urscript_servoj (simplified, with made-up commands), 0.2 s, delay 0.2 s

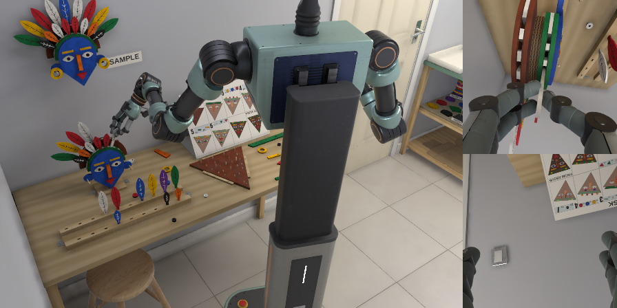R joints -1 23 135 25 -77 -76, 526 -238 1225, 77 19 -60, -15 98 12, 126, tips 0 -75 146, 12 74 147, -12 74 147. L joints 18 26 76 -16 -100 11, 469 572 1044, -15 63 -76, -93 -35 -10, 0, tips 0 8 145, 12 -6 147, -12 -8 146. Torso joints 930. Base. Camera -1028 451 1979, 79 -18 -58, -22 -98 1
right: servoj([-0.0116, 0.3964, 2.3582, 0.4287, -1.3526, -1.3261])
right: rq_move(0)
right: set_thumb([0.000, -0.075, 0.146])
right: set_index([0.012, 0.074, 0.147])
right: set_middle([-0.012, 0.074, 0.147])
left: servoj([0.3225, 0.4577, 1.3339, -0.2726, -1.7403, 0.1963])
left: rq_move(255)
left: set_thumb([0.000, 0.008, 0.145])
left: set_index([0.012, -0.006, 0.147])
left: set_middle([-0.012, -0.008, 0.146])
set_torso([0.930])
set_base([0.000, 0.000, 0.0000])

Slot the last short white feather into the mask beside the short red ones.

left: servoj([0.3221, 0.4587, 1.3157, -0.2710, -1.7221, 0.2006])
left: set_thumb([0.000, -0.011, 0.134])
left: set_index([0.012, 0.012, 0.138])
left: set_middle([-0.012, 0.006, 0.139])
set_base([0.000, 0.000, -0.0002])
